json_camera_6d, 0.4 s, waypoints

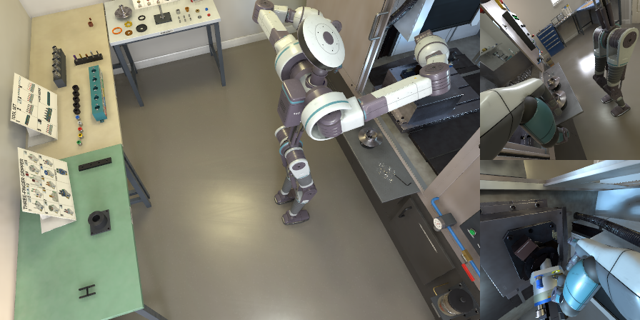R 1136 -593 2035, 89 27 36, -27 -32 91, 83, tips 30 43 116, 38 180 116, 5 112 154. L 604 -595 2250, 6 52 85, -34 -79 51, 19, tips 22 -31 153, 22 -85 155, 9 -55 93. Base. Camera 1805, -5 -53 -84
{"right": {"position": [1.136, -0.593, 2.035], "rotation": [-0.360, 0.908, 0.215, -0.267, -0.321, 0.909], "gripper": 0.083, "thumb": [0.030, 0.043, 0.116], "index": [0.038, 0.180, 0.116], "middle": [0.005, 0.112, 0.154]}, "left": {"position": [0.604, -0.595, 2.250], "rotation": [-0.939, 0.317, -0.130, -0.337, -0.790, 0.512], "gripper": 0.019, "thumb": [0.022, -0.031, 0.153], "index": [0.022, -0.085, 0.155], "middle": [0.009, -0.055, 0.093]}, "base": [0.000, 0.000, 0.000]}

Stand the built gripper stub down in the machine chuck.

{"right": {"position": [1.133, -0.595, 2.014], "rotation": [-0.433, 0.852, 0.294, -0.313, -0.448, 0.838], "gripper": 0.083, "thumb": [0.030, 0.044, 0.116], "index": [0.038, 0.181, 0.116], "middle": [0.006, 0.111, 0.155]}, "left": {"position": [0.604, -0.595, 2.249], "rotation": [-0.939, 0.317, -0.130, -0.338, -0.790, 0.511], "gripper": 0.019, "thumb": [0.022, -0.031, 0.153], "index": [0.022, -0.085, 0.154], "middle": [0.009, -0.055, 0.093]}, "base": [0.000, 0.000, -0.001]}
